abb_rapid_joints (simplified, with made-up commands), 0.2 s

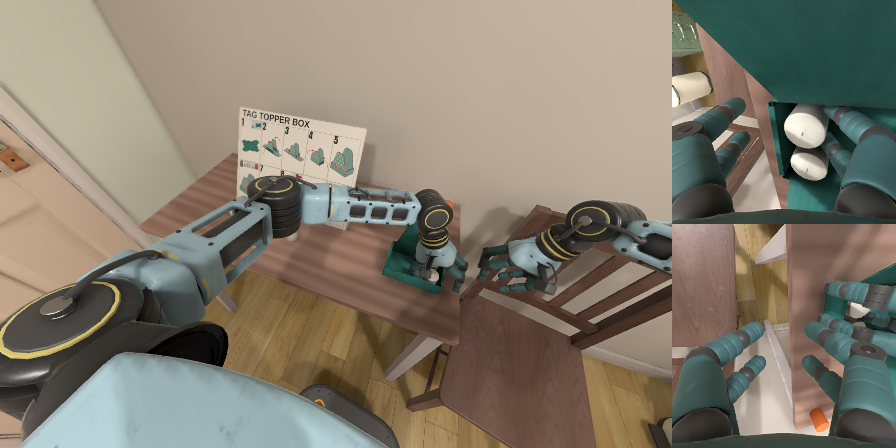R joints 104 41 -119 86 -64 63 121, 528 -173 91, -2 26 -97, -7 96 26, 36, tips 19 -26 131, 19 26 131, -19 26 131, -19 -26 131. L joints 75 13 -88 75 88 -65 -34, 496 -69 44, -2 -38 -92, 5 92 -39, 69, tips 18 43 131, 19 -43 131, -19 -43 131, -19 43 131. Torso joints 669. Base. Head 27 48. Camera 124 35 567, 59 31 -74, 46 -89 0
T_ROB_R: MoveAbsJ [103.9,40.8,-119.1,86.0,-64.0,62.9,121.2], v10, fine, tool0;
T_ROB_R: g_MoveTo 35.8;
T_ROB_R: Set_thumb [18.6,-25.7,130.9];
T_ROB_R: Set_index [18.6,26.3,131.4];
T_ROB_R: Set_middle [-18.6,26.0,130.7];
T_ROB_R: Set_ring [-18.6,-26.5,130.7];
T_ROB_L: MoveAbsJ [74.6,13.3,-88.3,75.3,88.2,-65.0,-34.1], v10, fine, tool0;
T_ROB_L: g_MoveTo 69.4;
T_ROB_L: Set_thumb [18.3,43.1,131.3];
T_ROB_L: Set_index [18.6,-42.5,131.1];
T_ROB_L: Set_middle [-18.6,-42.9,131.0];
T_ROB_L: Set_ring [-18.6,43.2,131.0];
Set_torso [669.1];
Set_base [0.0,0.0,0.0];
Set_head [27.5,48.0];

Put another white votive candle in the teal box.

T_ROB_R: g_MoveTo 35.3;
T_ROB_R: Set_thumb [18.6,-25.6,130.9];
T_ROB_R: Set_index [18.6,26.1,131.3];
T_ROB_R: Set_middle [-18.6,26.1,130.6];
T_ROB_R: Set_ring [-18.6,-26.9,130.5];
T_ROB_L: MoveAbsJ [74.6,15.1,-88.0,77.0,88.3,-65.3,-34.2], v40, fine, tool0;
T_ROB_L: g_MoveTo 69.6;
T_ROB_L: Set_thumb [18.2,43.2,131.3];
T_ROB_L: Set_index [18.6,-42.7,131.1];
T_ROB_L: Set_middle [-18.6,-42.4,131.5];
